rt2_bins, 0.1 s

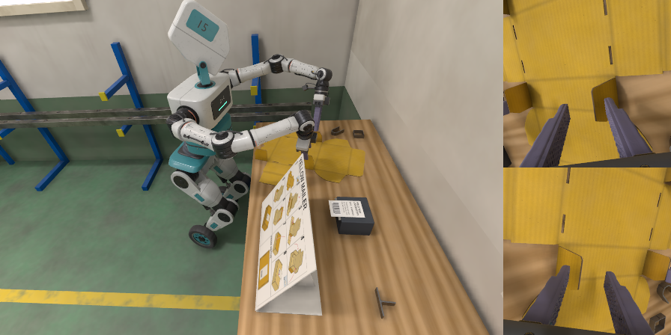R 591 -88 90, 2 46 -89, 3 89 46, 50. L 596 110 90, 0 -46 -89, 2 89 -46, 51. Base. Camera 722 -1038 820, -30 70 -65, 94 34 -7

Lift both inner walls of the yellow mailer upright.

0 116 108 129 115 128 128 156 117 148 129 140 127 128 154 128 128 128
